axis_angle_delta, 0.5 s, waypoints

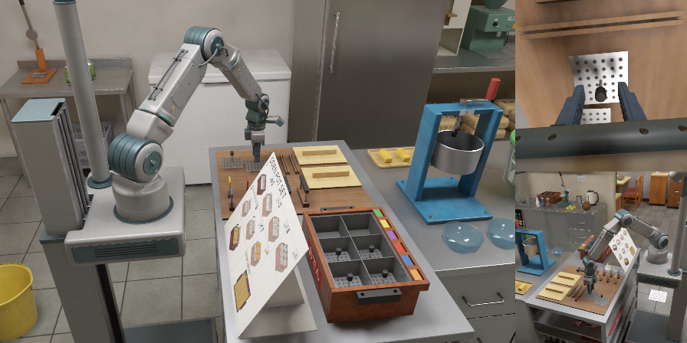R 441 401 58, 0 0 -100, -2 -100 0, 42. Base. Camera 228 -1004 859, 13 84 -52, 99 -15 1

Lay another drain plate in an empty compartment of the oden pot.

position: 0.0 0.0 -0.1; rotation: -0.36 -0.45 0.82 0.8; gripper: 0.2
base: 0.0 0.0 0.0
